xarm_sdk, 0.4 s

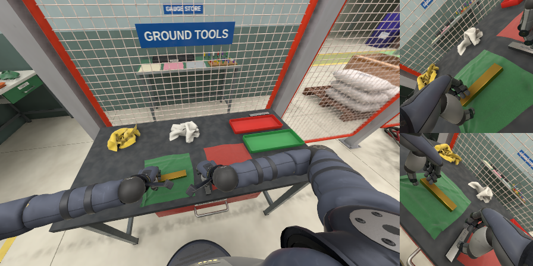R 387 -105 919, 1 0 -100, 98 18 1, 32, tips 15 23 124, 21 70 125, 4 70 125, -12 70 121, -28 73 109. L 435 96 897, 2 0 -100, -98 18 -2, 30, tips 15 -25 124, 21 -70 125, 4 -70 126, -12 -70 122, -27 -72 109. Base. Head -15 45. Camera 129 -21 1480, 68 -18 -71, -26 -97 0
right.set_servo_cartesian([387.3, -104.8, 919.4, 179.3, 0.0, 100.1])
right.set_gripper_position(280)
right.move_thumb(14.9, 23.3, 124.4)
right.move_index(20.7, 69.7, 125.3)
right.move_middle(4.2, 70.0, 125.4)
right.move_ring(-12.5, 70.2, 121.2)
right.move_little(-27.8, 72.8, 109.5)
left.set_servo_cartesian([434.5, 96.3, 896.6, -179.1, 0.2, -100.2])
left.set_gripper_position(266)
left.move_thumb(14.9, -24.7, 124.2)
left.move_index(21.0, -69.6, 125.5)
left.move_middle(3.7, -69.9, 125.6)
left.move_ring(-12.3, -70.1, 121.6)
left.move_little(-27.3, -71.9, 109.0)
base.move(0.0, 0.0, 0.0)
head.move(-14.9, 45.0)

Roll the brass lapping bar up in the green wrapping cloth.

right.set_servo_cartesian([381.5, -55.6, 894.2, 179.1, 0.1, 99.4])
right.set_gripper_position(281)
right.move_thumb(14.9, 23.4, 124.4)
right.move_index(20.7, 69.9, 125.3)
right.move_middle(4.3, 70.2, 125.5)
right.move_ring(-12.5, 70.2, 121.3)
right.move_little(-27.7, 73.0, 109.5)
left.set_servo_cartesian([402.5, 136.8, 891.9, -178.9, 0.2, -104.9])
left.set_gripper_position(275)
left.move_thumb(14.9, -24.2, 124.2)
left.move_index(21.0, -69.8, 125.5)
left.move_ring(-12.3, -70.2, 121.6)
left.move_little(-27.2, -72.1, 109.0)
head.move(-14.8, 45.1)
